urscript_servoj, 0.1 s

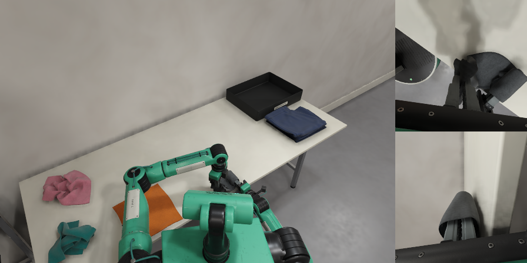R joints -2 25 -11 119 -147 21 -107, 600 -199 878, 91 43 -1, 7 -15 -99, 4. L joints 86 5 -81 92 86 -99 140, 517 -101 958, 0 0 -100, 81 -59 0, 7. Torso joints 574. Base. Camera -327 81 2039, 75 -8 -65, -14 -99 -3
servoj([-0.0294, 0.4306, -0.1942, 2.0837, -2.5623, 0.3638, -1.8646]) # right
rq_move(246) # right
servoj([1.5047, 0.0819, -1.4083, 1.5989, 1.5048, -1.7302, 2.4476]) # left
rq_move(239) # left
set_torso([0.574])
set_base([0.000, 0.000, 0.0000])

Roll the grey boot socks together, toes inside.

servoj([-0.0321, 0.4218, -0.1921, 2.0863, -2.5425, 0.3741, -2.0693]) # right
rq_move(255) # right
servoj([1.5033, 0.0820, -1.4096, 1.5990, 1.5034, -1.7290, 2.4466]) # left
rq_move(241) # left
set_torso([0.575])
set_base([0.000, 0.000, -0.0001])
